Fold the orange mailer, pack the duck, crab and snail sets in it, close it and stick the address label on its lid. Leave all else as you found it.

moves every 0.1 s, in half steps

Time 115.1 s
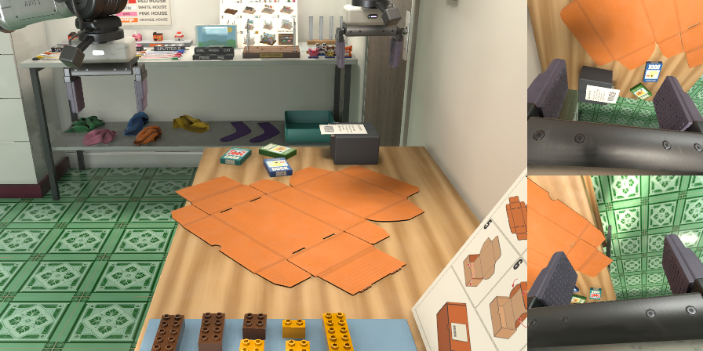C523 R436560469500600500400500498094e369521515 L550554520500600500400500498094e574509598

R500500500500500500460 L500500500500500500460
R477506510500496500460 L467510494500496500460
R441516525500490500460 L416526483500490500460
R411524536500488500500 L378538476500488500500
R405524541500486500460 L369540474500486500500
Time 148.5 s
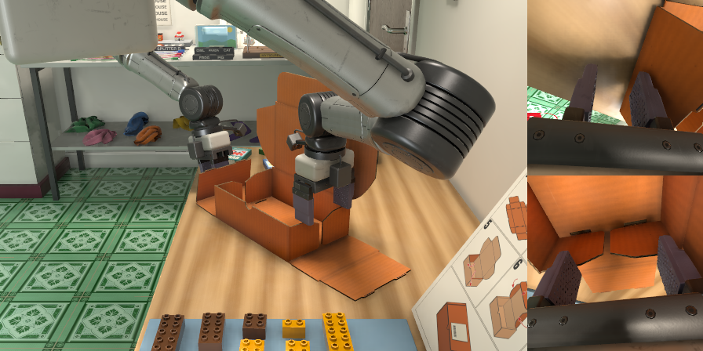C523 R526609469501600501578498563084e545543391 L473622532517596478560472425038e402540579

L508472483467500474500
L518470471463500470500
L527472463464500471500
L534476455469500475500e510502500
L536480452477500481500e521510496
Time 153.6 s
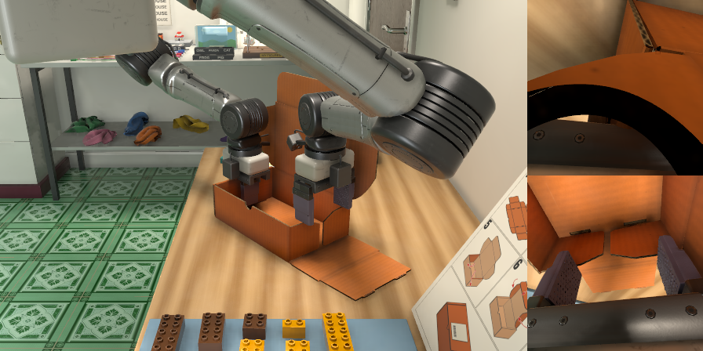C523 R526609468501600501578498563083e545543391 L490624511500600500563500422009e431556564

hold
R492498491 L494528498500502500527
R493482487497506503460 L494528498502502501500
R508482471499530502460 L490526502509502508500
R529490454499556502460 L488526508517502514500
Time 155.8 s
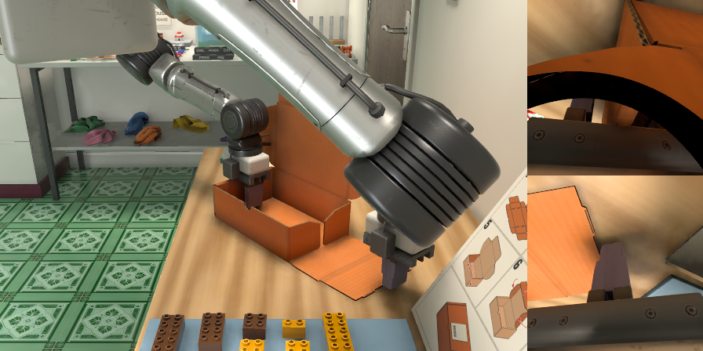C523 R550623434500600500562500422000e534545360 L490623511500600500562500422036e431556564

hold
R497502497
hold
hold
hold
R496512499
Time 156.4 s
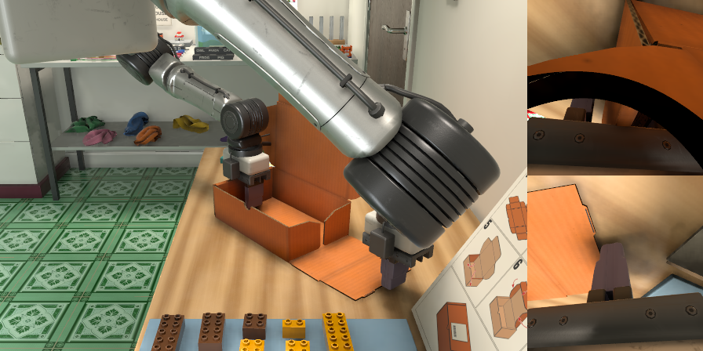C523 R550623434500600500562500422000e534545360 L490623511500600500562500422036e431556564

R493522499
R490520502
R492510504
R493504505
R492502507500500500500
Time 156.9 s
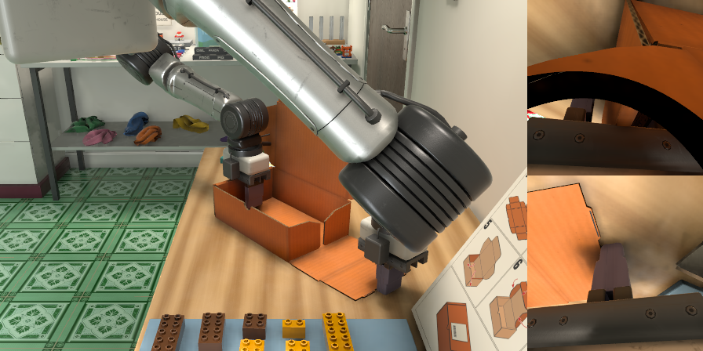C523 R549626435500600500562500422000e533547361 L490623511500600500562500422036e431556564

R495498503
R496490502
R495480503
R493474505502500501500
R490468510506500505500
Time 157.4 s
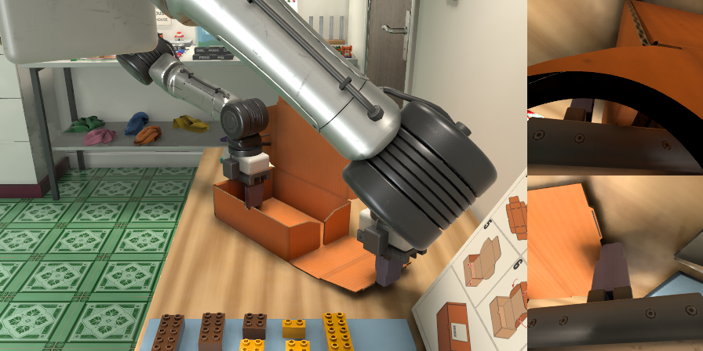C523 R548623435500600500562500422000e534546361 L490623511500600500562500422036e431556564

R486462514509500508538
R480460522514500511500
R473462530516500513500
R471470533517500514500
R469478534517502514500
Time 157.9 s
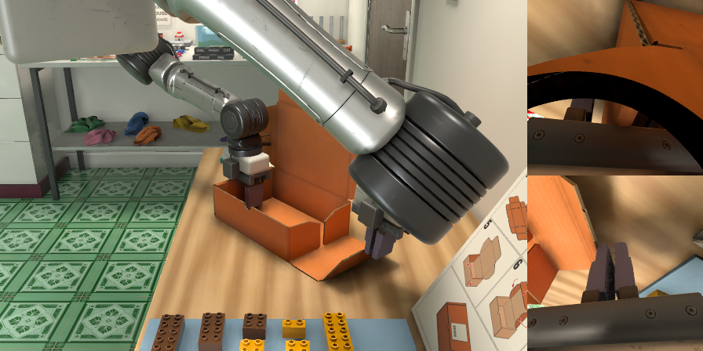C523 R544612441490599512562515423010e534543358 L490623511500600500562499422036e431556564

R469492534517502514500
R473498530516500513500
R476506527514500511500
R477514525511500509500
R487522513506500505500
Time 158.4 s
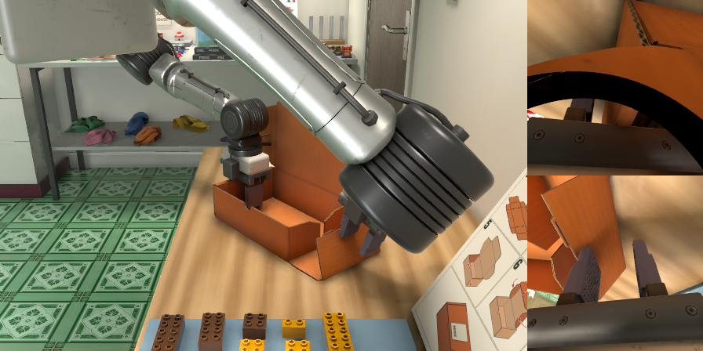C523 R538613449481595523559530425038e533546360 L490623511500600500562500422036e431556564

R497528500e498506506
R505536491497500497500
R509538486491500492500
R507538485489500491500
R508532483491500492518
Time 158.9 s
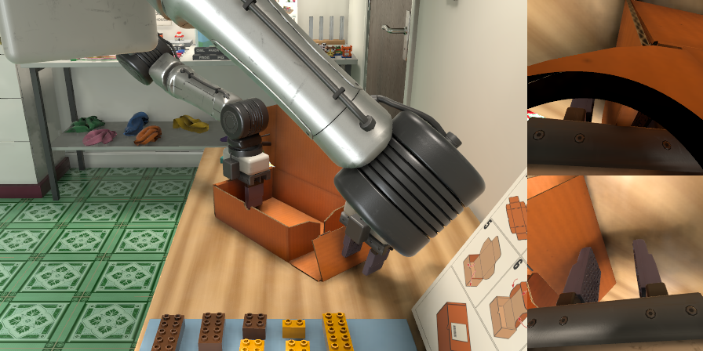C523 R540622447485597519561524424038e532548362 L490623511500600500562500422036e431556564

R506512487500500500500
R502492491511500509500
R493478502523500519500
R486472511533500526500
R475470524537500530500
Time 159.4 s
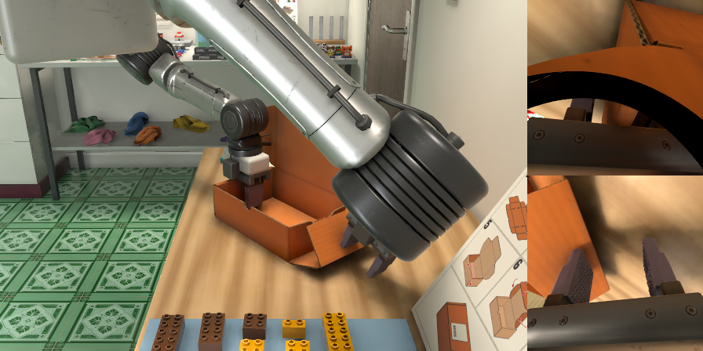C523 R540619447474591532557541429055e531547358 L490623511500600500562500422036e431556564

R469470534537500530500
R463476542531500525500
R459480547523500519500
R458482548
R458482548498500499482
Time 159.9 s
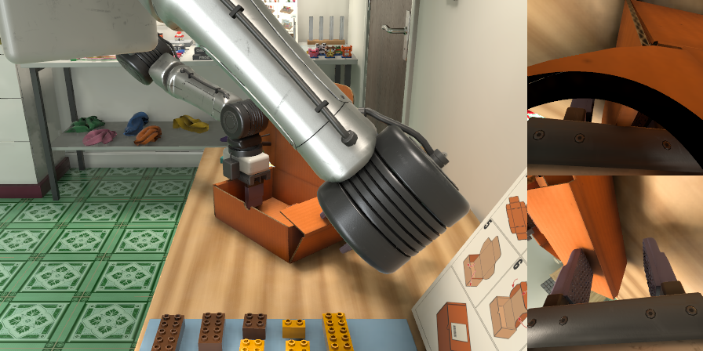C523 R530611459458574552546567442056e528550359 L490623511500600500562500422036e431556564

R458484548484500487500
R458486548474500479500
R468498536463500470500
R480512522455500463500
R490526510447500460500e519512585
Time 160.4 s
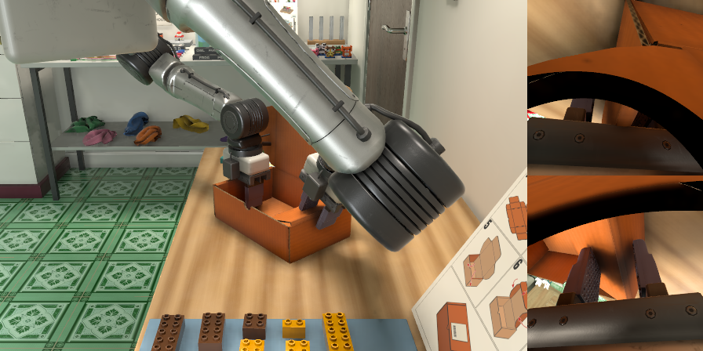C523 R522610468475592531557539428038e532553373 L490624511500600500562500422036e431556564

R495534503446500459500e514512591
R500538500458500466500
R500540497474500479492
R501544493488500490500
R502538488
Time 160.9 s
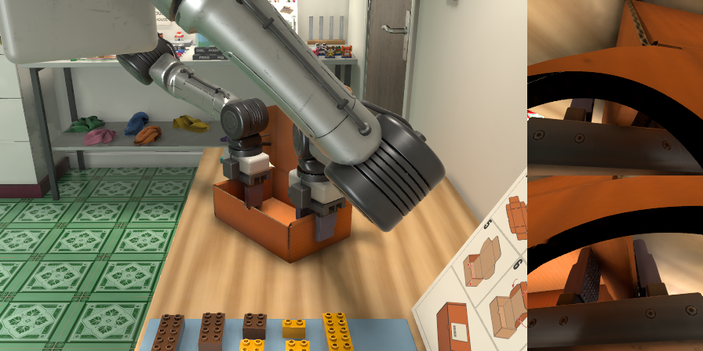C523 R522620469500600500562500422037e533557389 L490623511500600500562500422036e432556564

R500524490
hold
R501506496500500500497
hold
hold
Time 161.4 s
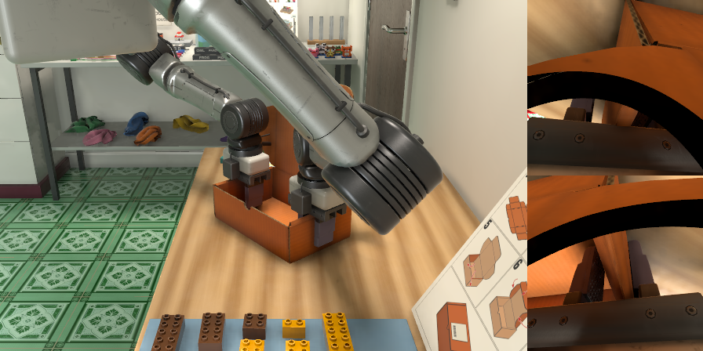C523 R522622468500600500562500422029e532557389 L490623511500600500562500422036e432556564

hold
hold
hold
R502506494500500500490
R505508491500500500490
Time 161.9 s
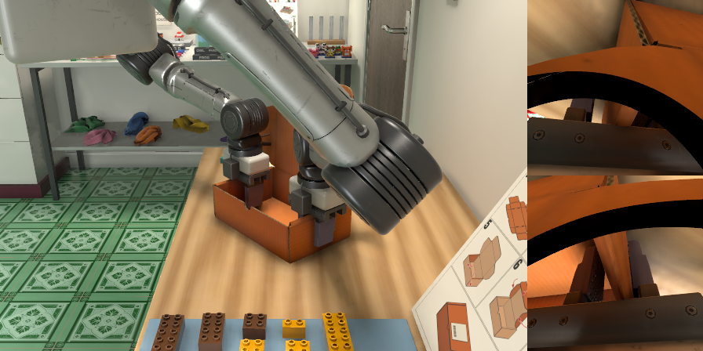C523 R522622468500600500562500422028e532557389 L490623511500600500562500422036e432556564

R507512485500502500490
R508516483500502500490
R506518487500500500490
R503518490500500500491
R501516493502500501493
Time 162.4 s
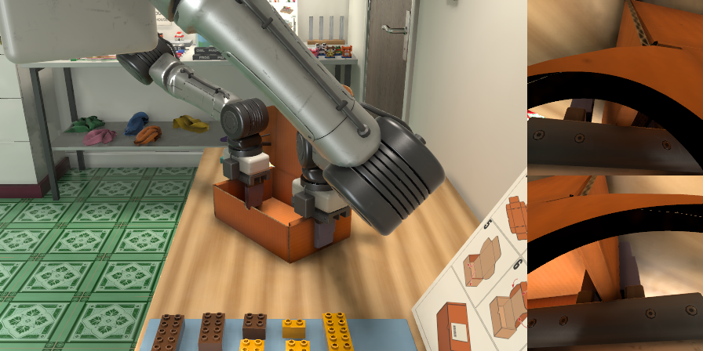C523 R524623466500600500563499422010e532557388 L490624511500600500562500422036e431556564

R499516494502502501494
R498516496502502501495
hold
hold
hold
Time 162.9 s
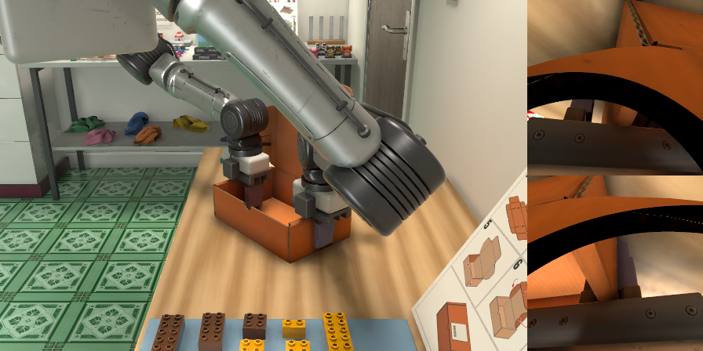C523 R524623466500600500562500422008e532557387 L490624511500600500562500422036e431556564

hold
R498520496500500500506
R498524496
R498528496
R498532496
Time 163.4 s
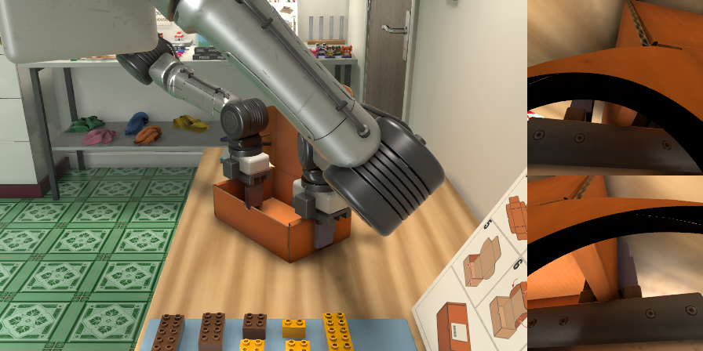C523 R524623466500600500562500422009e532557387 L490624511500600500562500422036e431556564

R498532496
R498534496
hold
hold
hold
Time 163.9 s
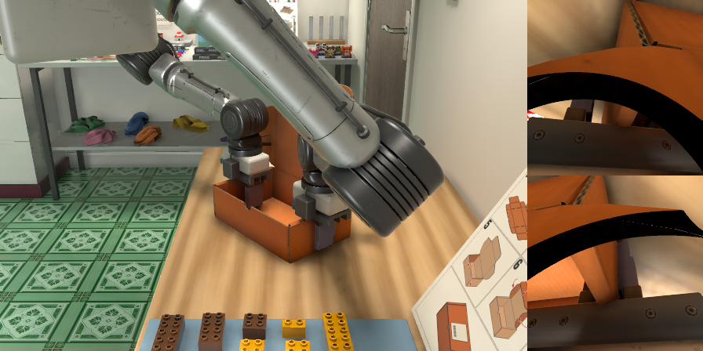C523 R524624466500600500563500422009e532557387 L490624511500600500562500422036e431556564

hold
R498528496500502500527 L493466499
L490414500500502500540
R502526491491502492500 L487388510500516500500
R506526487483502486500 L478402524500532500500
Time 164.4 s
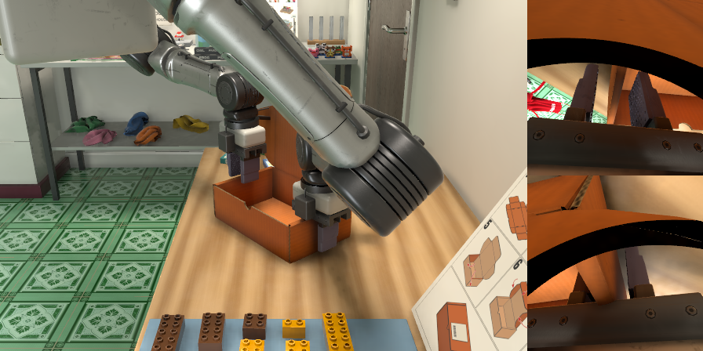C523 R524624466502600498562497422023e532558388 L488609511500600500559500419036e431552569

R507524485480502484500 L467442538502550501500e485444550
R506524487483500486500 L457480547502566501500
R503524490489500491500 L453498552499574502500
L456502552499574502500
L462502554500572500500
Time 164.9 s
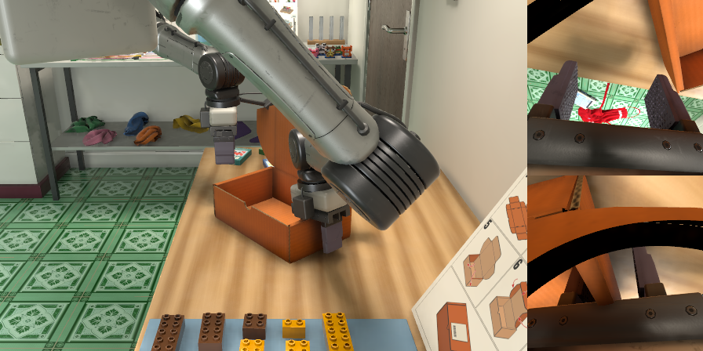C523 R526624464511599487562483423036e532558392 L477602524500600500498500400076e423538580

R498514496 L470502556500572500500
R496474499506502505500e511488486 L482502560500574500500
R493426502514500511494e523474472 L500502564500574500500
R497390503517496514500e532462464 L526502570500574500500
R507384495517488514500 L554502580502574501500
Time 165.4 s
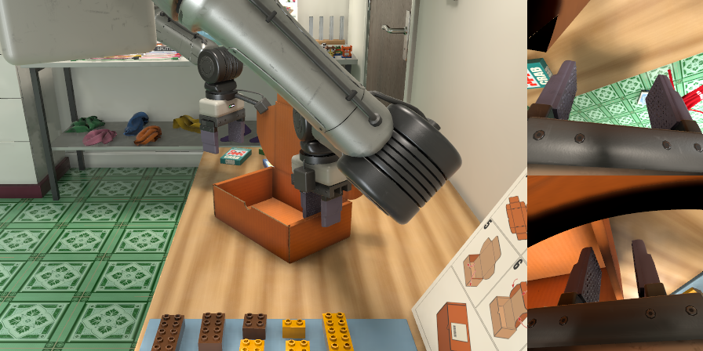C523 R524607465503600496564495423036e536553387 L478602541500600500435500424076e417526587

R525404469510468510500 L575500589502572501500
R543426440503446505500 L588500589500572500500e550472505
R555440423500436503500 L595502590498572499500
R555448423499438502500 L593508588501568498500
R533468452500460500500 L574538570501554498500
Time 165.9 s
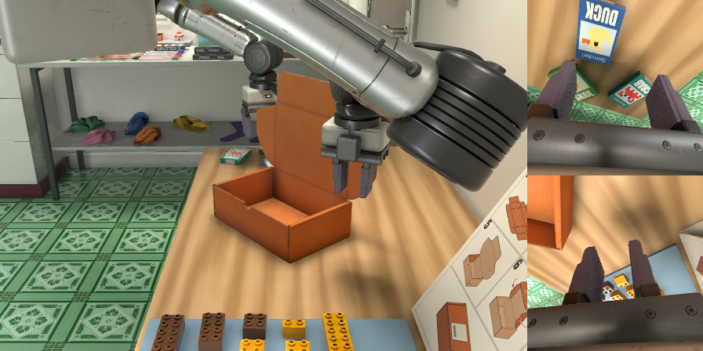C523 R535590450500600500590500457030e544536369 L499603563500600500404500472076e430520587

L551564549500538500500
L523552526500522500500
L505522509
hold
hold
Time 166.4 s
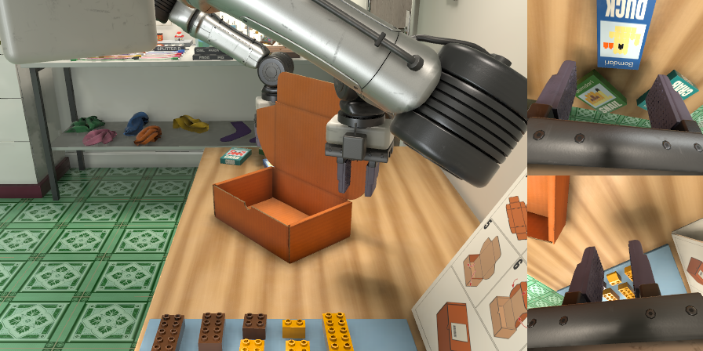C523 R536589448500600500593500463030e545534367 L506612570500600500400500490076e437524584

hold
hold
R502502501 L501502498
hold
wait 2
L501536470500492500500
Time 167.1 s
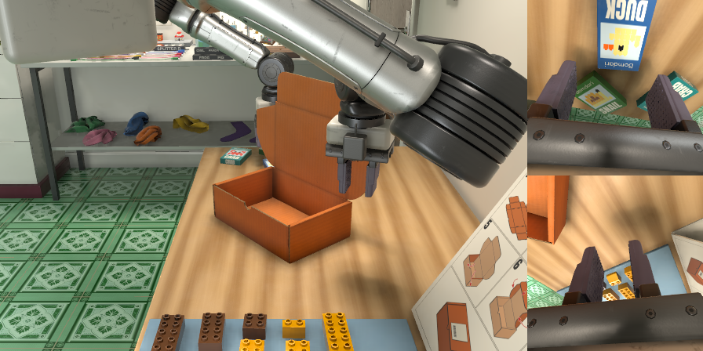C523 R536589448500600500593500463030e545534367 L506612569500600500400500490076e437525584

L503568446500486500500
L502572450500488500500
R501500498 L501552480
L499526502
hold
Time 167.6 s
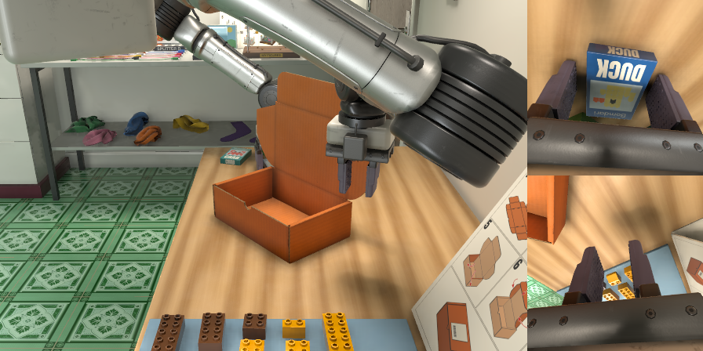C523 R536589448500600500593500463030e545534367 L506626562500600500402500483076e441534578

hold
L501500498500500500470
hold
hold
hold
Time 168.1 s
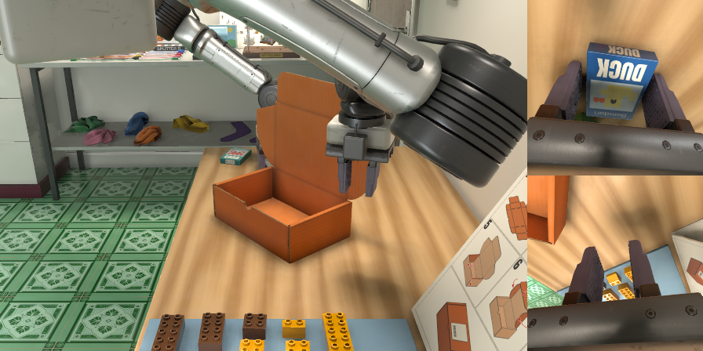C523 R537589448500600500593500463030e545534367 L507626562500600500402500483062e441533578

hold
hold
hold
hold
L498448499500500500491e491466521
L492400494500494500500e475442537
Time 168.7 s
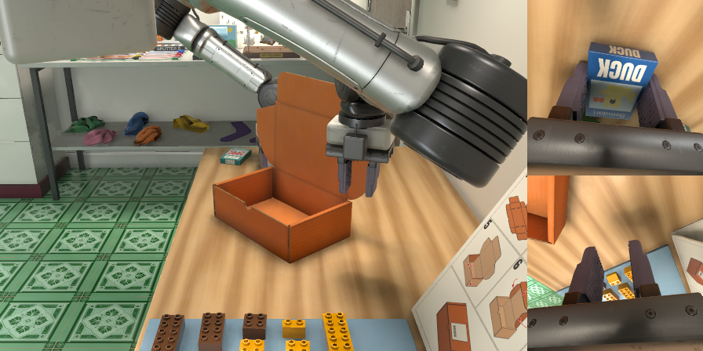C523 R537589448500600500593500463030e545534367 L506622561500600500402500482053e440531580

L465398477500474500500
L432430450499454502500
L407460430499438502500
L402480423499432502500
L412488421500428500500
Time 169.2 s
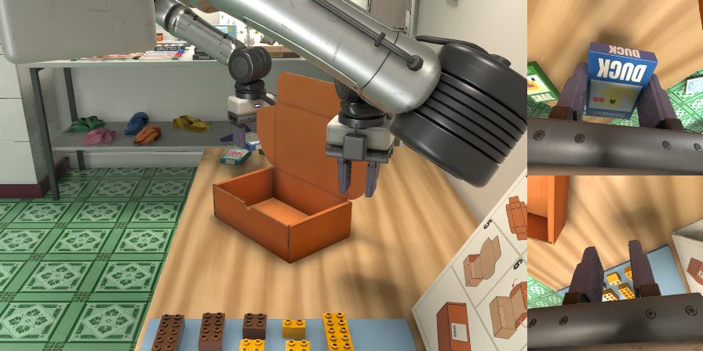C523 R536589448500600500593500463030e545534367 L489605549500600500418500443053e425525587

L426490420500428500500
L447492416499428502500e485528490
L472496413499428502500e509538482
L503498410500428500500
L529498407500430500500
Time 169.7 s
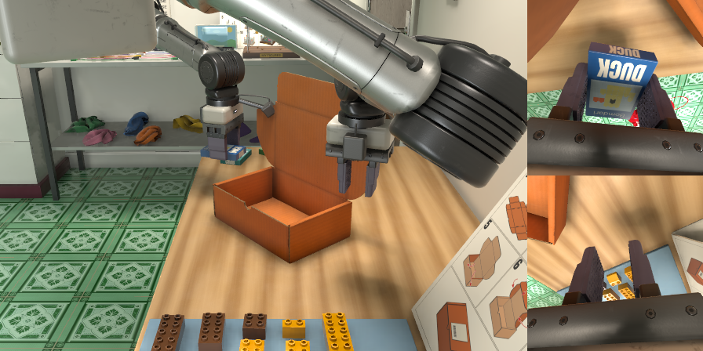C523 R536589448500600500593500463030e545534367 L478603529500600500464500407053e423534582

L552500404498430499500
L568500403500428500500
L578502404500430500500e586564423
L582502402500430500500e585558414
L582500402498428499500e578554404
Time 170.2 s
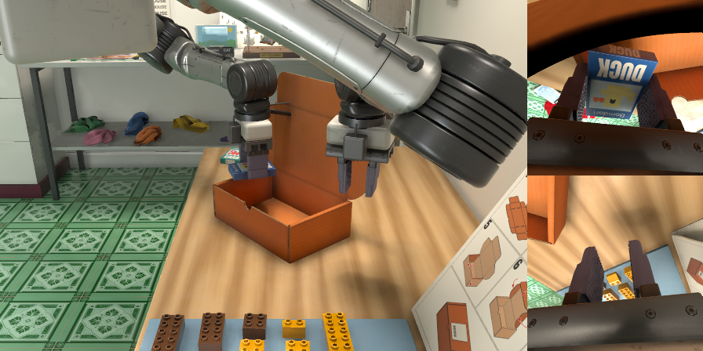C523 R537589448500600500593500463030e545534367 L496603501499600500534500406053e444552563

L576500407498434499500e567548405
L545502441500458500500e540528437
L516500480
hold
hold
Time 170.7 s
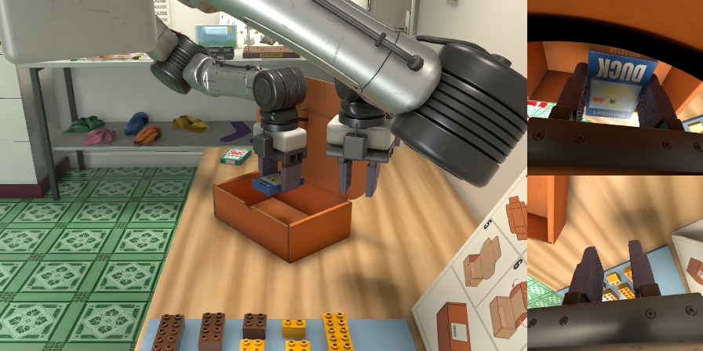C523 R537589448500600500593500463030e545534367 L506603488499600500562500422053e453558550

hold
hold
L498552499
L498600499
L495604496
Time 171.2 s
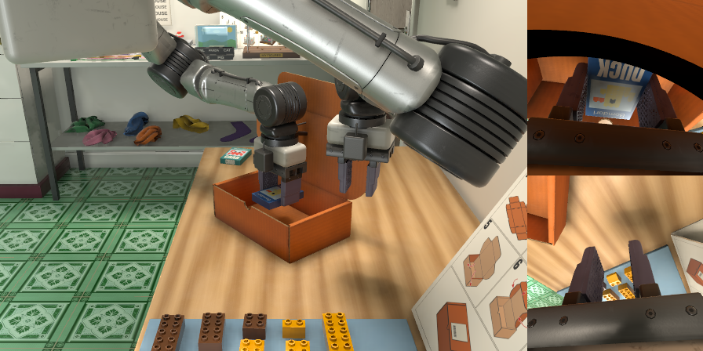C523 R537589448500600500593500463030e545534367 L506613488499600500562500421053e451561548

L497580497500498497500
L499548502
L500522503500500500515
L502506501
L501502498
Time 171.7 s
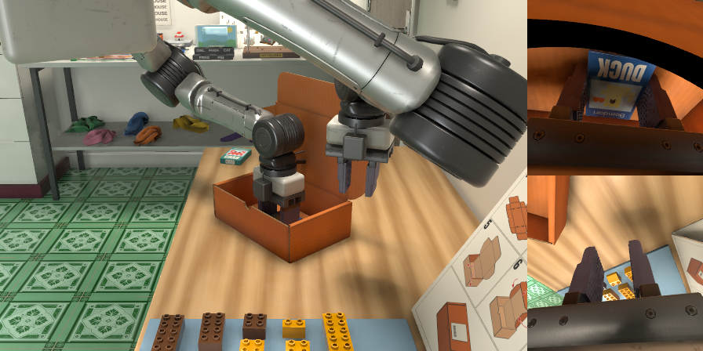C523 R536589448500600500593500463030e545534367 L506625488500600500562500422053e449564544

hold
hold
hold
hold
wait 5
L502444501e511482522
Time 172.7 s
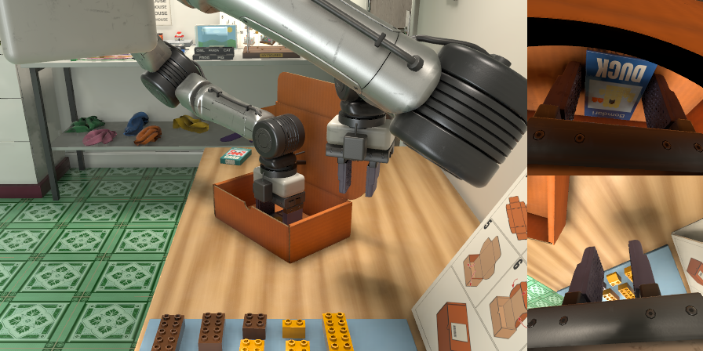C523 R537589448500600500593500463030e545534367 L506625487499600500562500422068e449564544

L498392506500500500508e515470535
L487382523501496498500e501468547
L465408544500492500500
L439448569499486502500
L420482592500482500500
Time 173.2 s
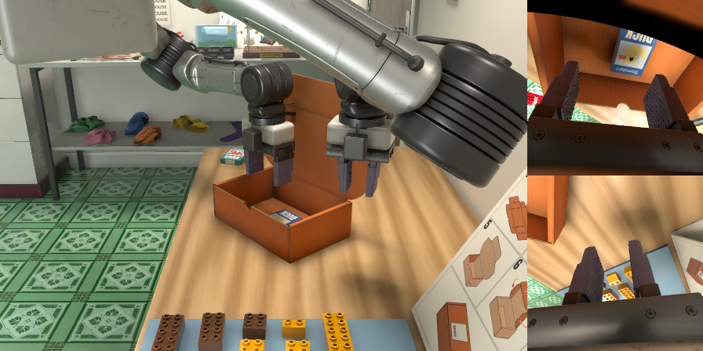C523 R537589448500600500593500463030e545534367 L499602496500600499567499425075e445557557

L413502604502480501500
L413504604502478501500e388458574
L420502605500478500500e391446568
L427502609500478500500e391438561
R500500500 L441502617499478502500e403432550
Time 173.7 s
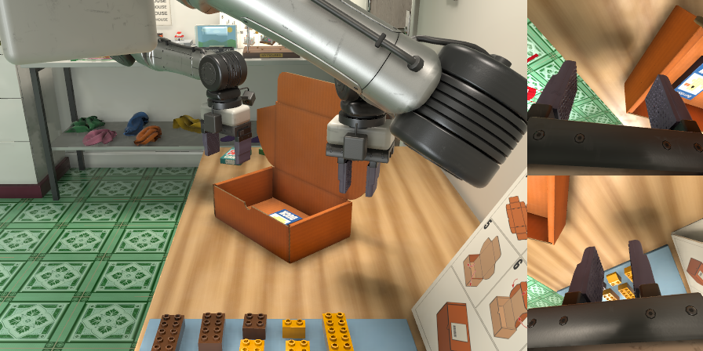C523 R537589448500600500593500463030e545534367 L478602524501600500580500440076e415545576

L459502624499478502500e419430543
L485500630500476500500
L504500632500476500500
L518500630502476501500
L524506625502478501500
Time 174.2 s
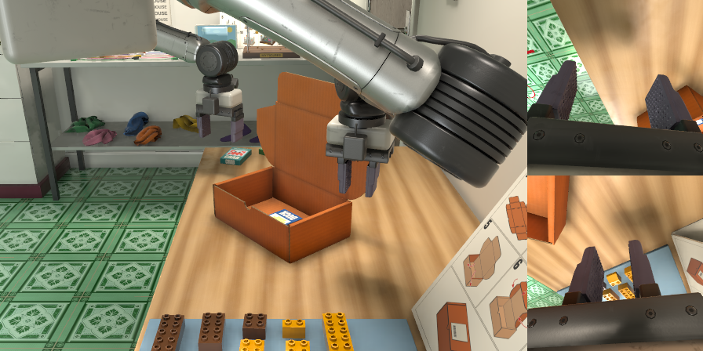C523 R536589448500600500593500463030e545534367 L474602558500600500591500458076e401531584

L523536601500482500500
L516564569501488498500
L508552532501494498500
L501522508
hold
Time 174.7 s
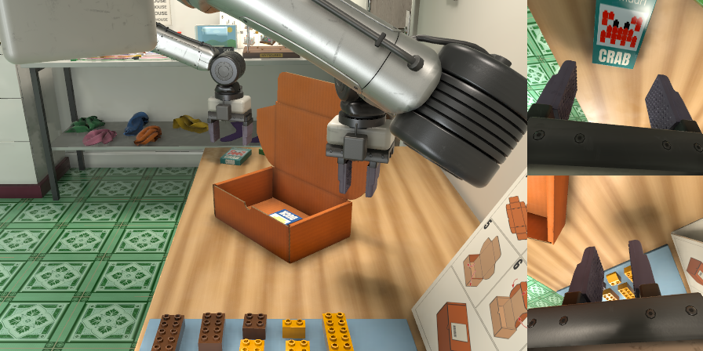C523 R537589448500600500593500463030e545534367 L478612574500600499595500468076e403533583

hold
hold
hold
L503500497
hold
